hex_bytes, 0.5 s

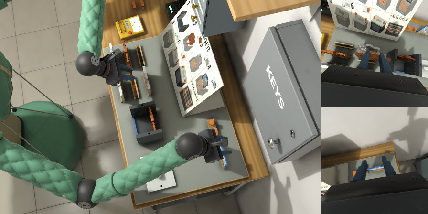R 199 1291 308, 68 72 17, 24 0 -97, 43. L -161 1289 602, 64 76 15, 23 0 -97, 27. Camera 1499, -3 94 34, 100 3 0

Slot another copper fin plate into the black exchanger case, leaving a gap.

8007FF8088008008009C398ACB06C086A7F3855D28
